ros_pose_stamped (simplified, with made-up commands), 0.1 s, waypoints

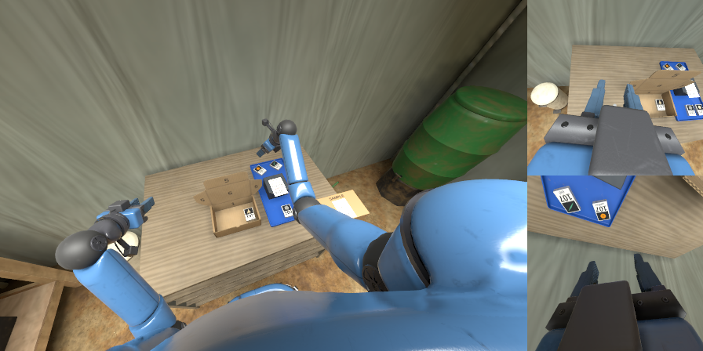R 718 -215 1075, 47 26 -84, -55 83 -5, 66. L 490 272 1182, 81 -14 -58, -17 -98 0, 36. Base. Head -17 52. Camera 102 -22 1690, 59 -18 -79, -29 -96 0
right_pose: {position: {x: 0.7182, y: -0.2150, z: 1.0754}, orientation: {x: -0.285, y: 0.916, z: 0.056, w: 0.277}}
right_gripper: {position: 0.0665}
left_pose: {position: {x: 0.4902, y: 0.2718, z: 1.1819}, orientation: {x: 0.884, y: -0.078, z: 0.459, w: 0.041}}
left_gripper: {position: 0.0363}
base: {forward: 0.0000, left: 0.0000, turn_left: 0.000}
head: {pan: -0.298, tilt: 0.907}

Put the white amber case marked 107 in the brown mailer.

right_pose: {position: {x: 0.7695, y: -0.2313, z: 1.0844}, orientation: {x: -0.253, y: 0.931, z: 0.069, w: 0.254}}
left_pose: {position: {x: 0.4909, y: 0.2719, z: 1.1819}, orientation: {x: 0.886, y: -0.074, z: 0.456, w: 0.040}}
base: {forward: 0.0004, left: -0.0006, turn_left: 0.000}
head: {pan: -0.291, tilt: 0.906}
